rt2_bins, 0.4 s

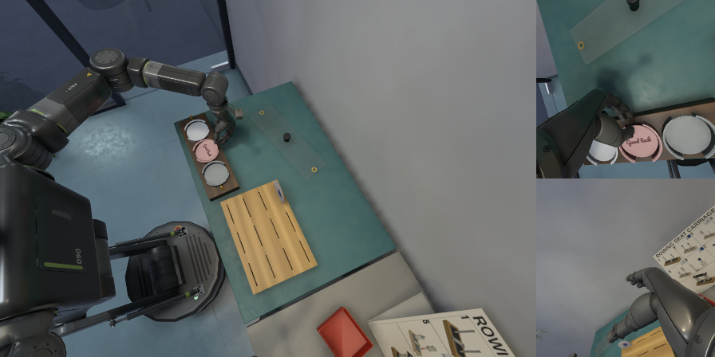R 462 -370 427, 41 90 -14, 91 -41 0, 96, tips 15 -12 123, 21 106 124, 4 106 125, -13 107 122, -28 104 102. L 474 263 63, -61 -29 -74, -67 -31 67, 15, tips 15 -33 124, 23 -61 125, 6 -64 126, -10 -40 66, -21 -39 60. Base. Camera 472 -249 840, 13 36 -92, 93 -37 -1

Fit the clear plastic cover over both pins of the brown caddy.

0 128 128 128 128 128 128 0 128 128 128 128 128 128 128 128 128 128 128 128 128 128 128 115 121 129 131 121 127 208 128 132 128 128 124 128 128 126 127 128 128 128 128 128 128 128 128 128
